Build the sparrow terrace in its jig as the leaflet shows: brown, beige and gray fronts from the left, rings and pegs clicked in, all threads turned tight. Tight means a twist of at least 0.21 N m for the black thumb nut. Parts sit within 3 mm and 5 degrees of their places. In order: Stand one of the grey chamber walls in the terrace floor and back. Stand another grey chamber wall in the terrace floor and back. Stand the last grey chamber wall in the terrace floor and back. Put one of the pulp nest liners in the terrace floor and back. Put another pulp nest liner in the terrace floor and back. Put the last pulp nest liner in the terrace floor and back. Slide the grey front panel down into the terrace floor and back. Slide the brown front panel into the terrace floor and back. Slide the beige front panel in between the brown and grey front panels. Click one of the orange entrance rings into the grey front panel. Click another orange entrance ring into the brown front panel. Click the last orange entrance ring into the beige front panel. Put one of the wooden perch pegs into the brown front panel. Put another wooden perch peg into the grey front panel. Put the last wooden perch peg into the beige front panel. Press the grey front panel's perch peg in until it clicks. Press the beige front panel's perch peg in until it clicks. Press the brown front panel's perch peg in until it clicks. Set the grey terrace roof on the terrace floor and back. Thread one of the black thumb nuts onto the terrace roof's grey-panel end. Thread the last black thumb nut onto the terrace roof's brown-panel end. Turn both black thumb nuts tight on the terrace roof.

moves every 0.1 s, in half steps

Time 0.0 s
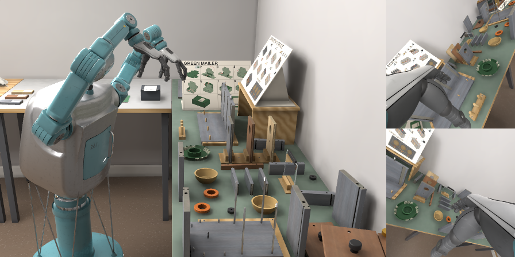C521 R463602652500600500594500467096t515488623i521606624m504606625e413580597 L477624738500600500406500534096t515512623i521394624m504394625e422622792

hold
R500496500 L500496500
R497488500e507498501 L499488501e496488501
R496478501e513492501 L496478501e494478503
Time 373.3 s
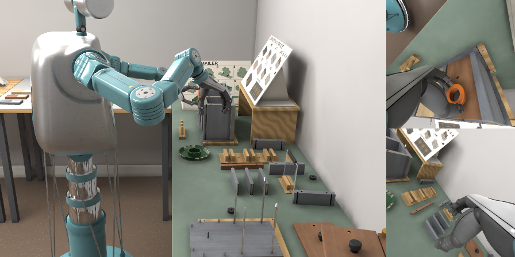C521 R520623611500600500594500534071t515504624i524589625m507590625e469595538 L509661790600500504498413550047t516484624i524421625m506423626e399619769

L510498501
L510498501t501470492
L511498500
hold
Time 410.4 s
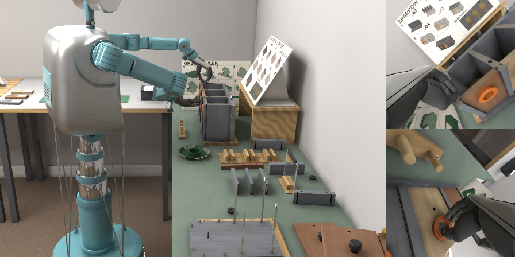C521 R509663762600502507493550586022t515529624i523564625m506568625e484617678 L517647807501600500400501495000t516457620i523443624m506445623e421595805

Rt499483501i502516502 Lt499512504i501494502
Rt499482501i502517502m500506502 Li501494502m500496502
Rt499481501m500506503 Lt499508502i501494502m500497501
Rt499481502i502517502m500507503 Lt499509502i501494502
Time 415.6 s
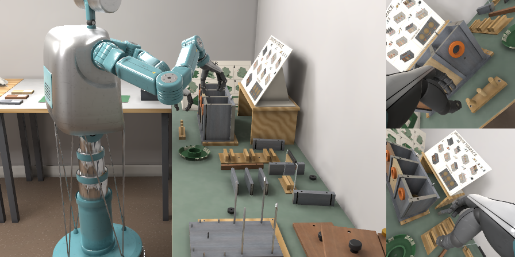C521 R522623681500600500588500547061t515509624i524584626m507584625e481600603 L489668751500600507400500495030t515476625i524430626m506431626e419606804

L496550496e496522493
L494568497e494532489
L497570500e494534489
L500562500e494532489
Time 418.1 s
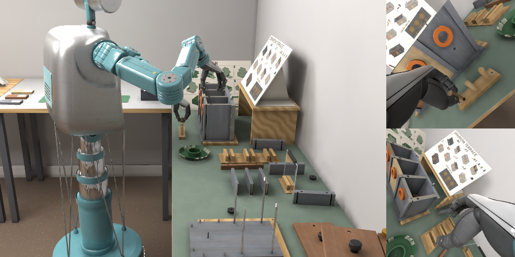C521 R522623681500600500588500547061t515509624i524584626m507584625e482600603 L488680751500600507400500495005t515464624i524443626m506444625e418614801

L500424503497498500500
L501426510489490497500e493464527
L501438518479478493500
L501462527469468491500
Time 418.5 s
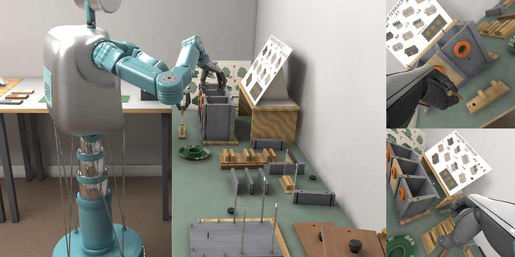C521 R522623681500600500588500547061t515509624i524584626m507584625e482600603 L489667752502600499401502488005t515464624i524443626m506444625e417608806

L500486531463462491500t501490497i499507497
L500498534462460490500m500504498
L499500533462460490500
L499500533462460490500
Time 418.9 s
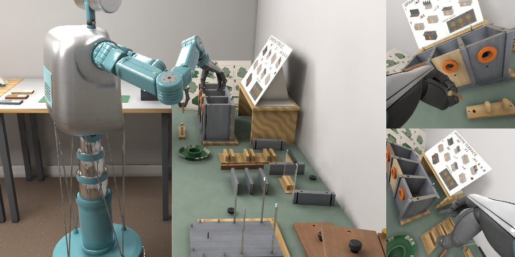C521 R522623681500600500588500547061t515509624i524584626m507584625e482600603 L489665759514595471410500456005t515464624i525444625m506445625e407613811

L499500533460460489500t501489497e455524517
L499502533460460489500i498507498m500505498
L500500531462460490500t501489496
L499502530462460490500t501488496
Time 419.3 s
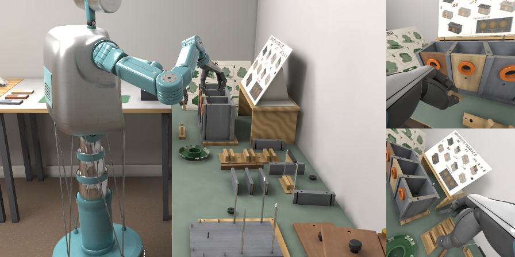C521 R522623681500600500588500547061t515509624i524584626m507584625e482600603 L490664765532582453426491433005t515464624i524443626m506445625e397618814

L499502530463460489500
L499502530462458487500
L499500530460458489500i498508497
L497502528462460490500t502488496e466526494
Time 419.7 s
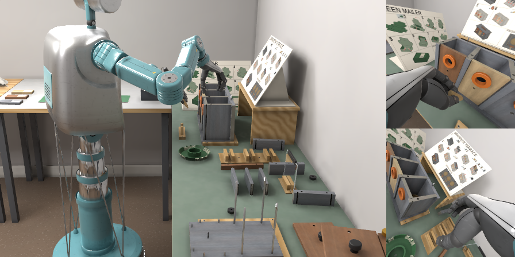C521 R522623681500600500588500547061t515509624i524584626m507584625e482600603 L490664771554564445447475419005t515464624i524443626m506445625e389626814

L499502527462460490500e469524491
L499502527462460490500e470530487
L499502527460460489500e472532483
L499502524460458489500e473538476
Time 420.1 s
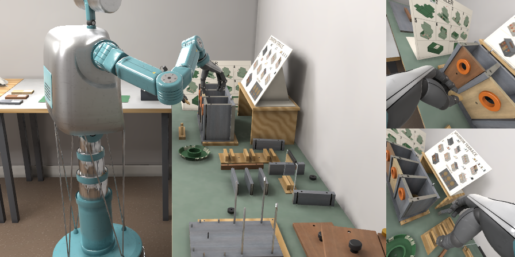C521 R522623681500600500588500547061t515509624i524584626m507584625e482600603 L490664776571546447466457416005t515464624i524443626m506445625e382631811

L500502523462458490500e472550460
L500502523462460490500e473560445
L500502523463460489500e473564433
L500502523463458489500e480562424
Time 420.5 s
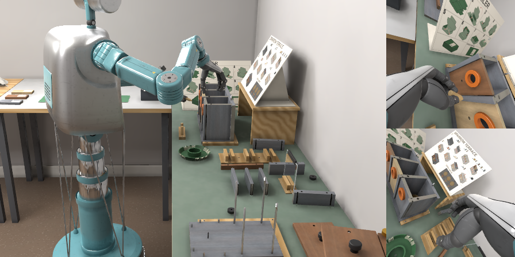C521 R522623681500600500588500547061t515509624i524584626m507584625e481600603 L491663782588527461486436425005t515464624i524443626m506445625e377643801

L500502523462458490500e486558415
L501500524460460489500e494554407
L503502523462460490500e502548400
L501516521465460490500e507538402
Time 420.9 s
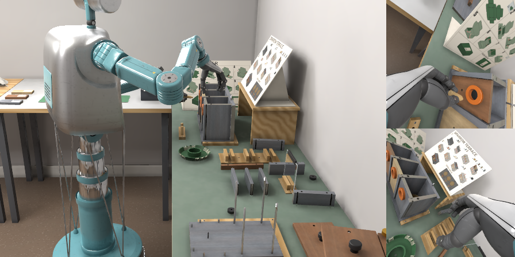C521 R522623681500600500588500547061t515509624i524584626m507584625e482600603 L492663788599510486501415447005t515464624i524443626m506445625e375654782

L503532517467464490500e507524419
L508554511479478493500e507512451
L518564504492490497500e511504475
L530546501
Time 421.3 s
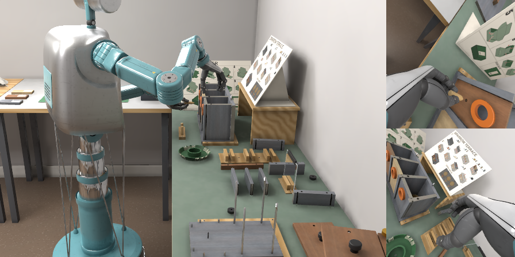C521 R522623681500600500588500547061t515509624i524584626m507584625e482600603 L494674791600505499505409458005t515464624i524443626m506445625e377657771

L534516500
L524502501
hold
hold
hold
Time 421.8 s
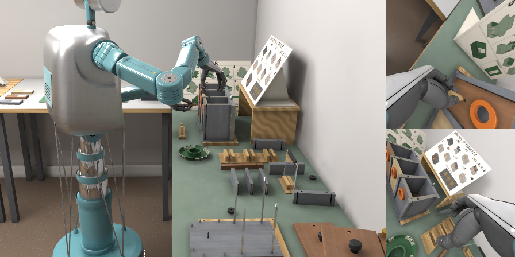C521 R522623681500600500588500547061t515509624i524584626m507584625e482600603 L498675791600505500505409458005t515464624i524443626m506445625e381656770

L508496497500496500500
L517496494501492499500
L517498494
L511502497
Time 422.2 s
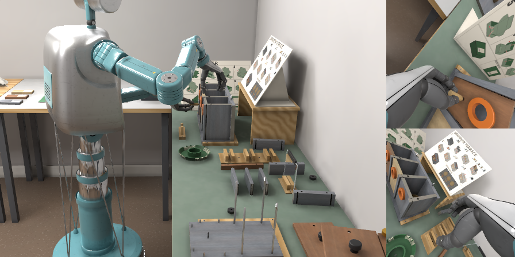C521 R522623681500600500588500547061t515509624i524584626m507584625e482600603 L501675790600505503506409458005t515464624i524443626m506445625e384656767

L507504499
L506504500
L506502500
L506502500
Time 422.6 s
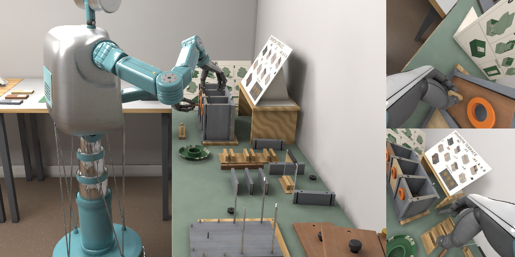C521 R522623681500600500588500547061t515509624i524584626m507584625e482600603 L502675790600505503506410458005t515464624i524443626m506445625e386656767

L506500500
L508498500
hold
hold
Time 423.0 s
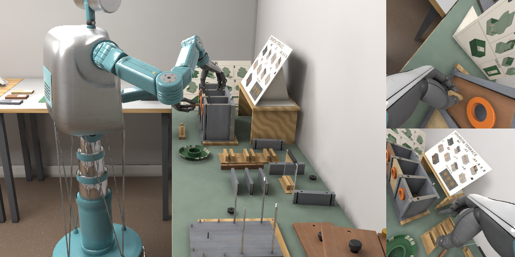C521 R522623681500600500588500547061t515509624i524584626m507584625e482600603 L503675790600505503506409458004t515464624i524444626m506445625e386656767

hold
L508500500
L511498500
L511498500t501487496i498509497m500504499
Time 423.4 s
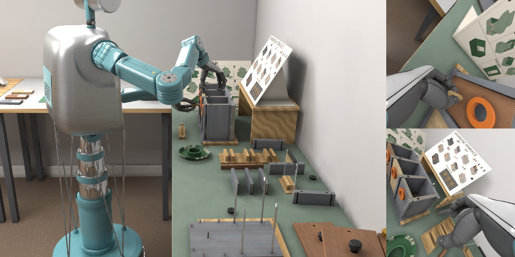C521 R522623681500600500588500547061t515509624i524584626m507584625e482600603 L503675790600505503506409458004t515464624i524444626m506445625e387656767

L511498500
hold
hold
L511496500
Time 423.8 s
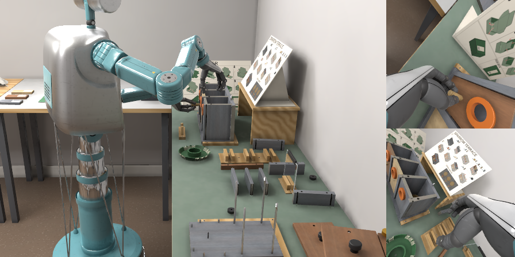C521 R522623681500600500588500547061t515509624i524584626m507584625e482600603 L503676790600505503506409458004t515463624i524444626m506445625e387656766

hold
L511494500
L510494501
hold
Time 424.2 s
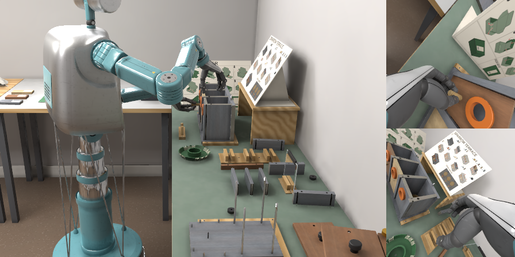C521 R522623681500600500588500547061t515509624i524584626m507584625e482600603 L503675791600505503506409458004t515463624i524444626m506445625e387656767

L510498501
hold
L511500500
L510498499
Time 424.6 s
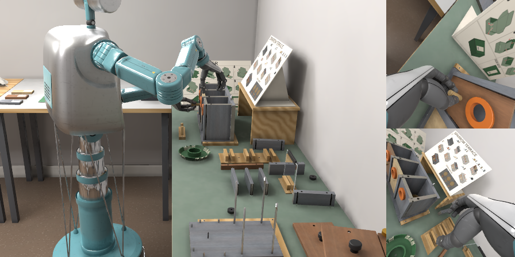C521 R522623681500600500588500547061t515509624i524584626m507584625e482600603 L503675791600505503506410458004t515463624i524444626m506445625e388656767

hold
hold
L507496499t502491497i498507497m500503498
L504496499t501497499i499502499m500501499
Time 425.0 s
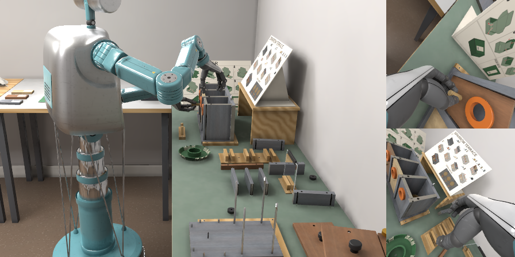C521 R522623681500600500588500547061t515509624i524584626m507584625e482600603 L503675791600505503506410458005t515464624i524444626m506445625e387656767

L503498500t500501500i500499500m500499500
Lt500501500i500499500
L501498499t500502500i500498500m500498500
Lt500502500i500498500m500497500
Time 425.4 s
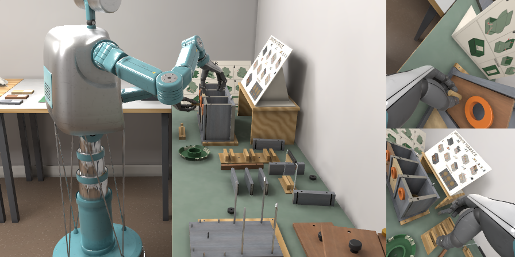C521 R522623681500600500588500547061t515509624i524584626m507584625e482600603 L504675790600505503506410458009t515466624i524441626m506443625e387656767

L500500500t500505500i500494500m500493500
Lt500510500i500488499m500486500
Li499490499m500490500
Li499494500
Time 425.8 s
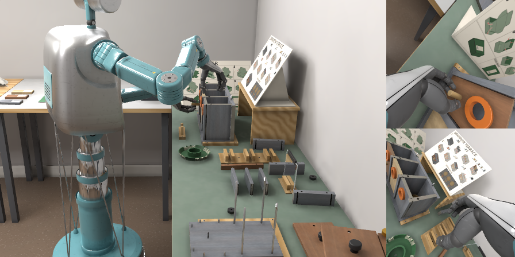C521 R522623681500600500588500547061t515509624i524584626m507584625e482600603 L504675791600505503506410458029t514475624i524431625m506431625e387656766

Li500499500
L486500500
L465500499t501500500e463510503
L441494497e442512504
